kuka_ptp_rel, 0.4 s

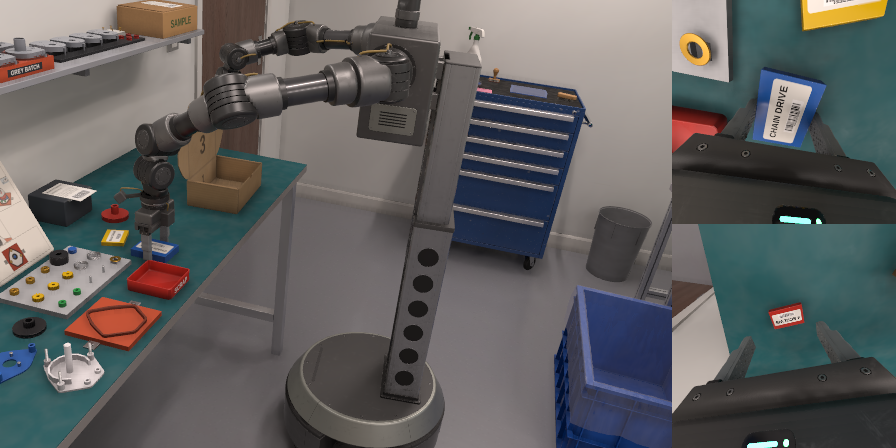R joints 83 29 -103 65 -61 -3 111, 664 -287 85, 20 6 -98, -27 96 0, 86. L joints 84 36 -124 64 -53 11 -64, 581 420 16, 0 0 -100, -13 -99 0, 70. Torso joints 848. Base. Camera 21 1706 791, 8 -90 -44, -98 -14 11

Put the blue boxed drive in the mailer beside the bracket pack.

R: PTP_REL {A1 -0.01, A2 -0.02, A3 -0.01, A4 -0.05, A5 0.01, A6 0.02, A7 -0.02}
L: PTP_REL {A1 0.34, A2 0.08, A3 0.01, A4 0.12, A5 -0.29, A6 0.16, A7 -0.06}
L: GRIP(66.8)
